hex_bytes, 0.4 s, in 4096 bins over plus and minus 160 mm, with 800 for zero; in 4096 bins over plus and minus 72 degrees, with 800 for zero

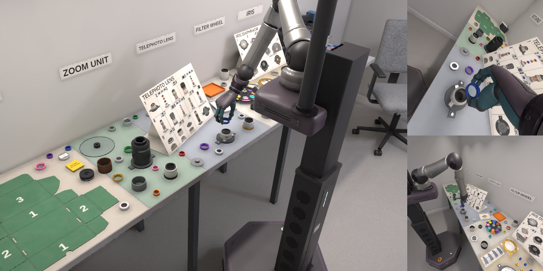R 133 946 1502, 0 100 -1, -80 0 -60, 37, tips 15 21 124, 24 72 126, 6 73 125, -10 42 56, -22 41 51. Base. Camera 1056, 2 57 82, 100 -3 0

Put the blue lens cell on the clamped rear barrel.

81F7CF8F9800800800C558008008008008008008008008008008008008008008008067FC800
